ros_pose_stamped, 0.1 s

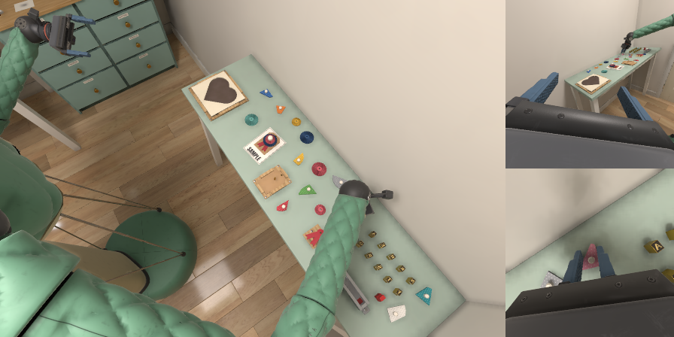R 714 -761 34, 39 -33 -86, -65 -76 0, 27. L 571 369 268, 49 -87 -7, -83 -43 -37, 110. Base. Camera 288 -581 936, 30 23 -92, 59 -81 -1
right_pose: {position: {x: 0.7135, y: -0.7606, z: 0.0338}, orientation: {x: 0.905, y: -0.334, z: 0.247, w: 0.090}}
right_gripper: {position: 0.0267}
left_pose: {position: {x: 0.5706, y: 0.3688, z: 0.2681}, orientation: {x: 0.550, y: -0.483, z: 0.642, w: 0.229}}
left_gripper: {position: 0.1100}
base: {forward: 0.0000, left: 0.0000, turn_left: 0.000}

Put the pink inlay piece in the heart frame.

right_pose: {position: {x: 0.7149, y: -0.7622, z: 0.0188}, orientation: {x: 0.905, y: -0.334, z: 0.248, w: 0.091}}
left_pose: {position: {x: 0.5706, y: 0.3688, z: 0.2680}, orientation: {x: 0.550, y: -0.482, z: 0.642, w: 0.229}}
base: {forward: 0.0000, left: -0.0001, turn_left: 0.000}
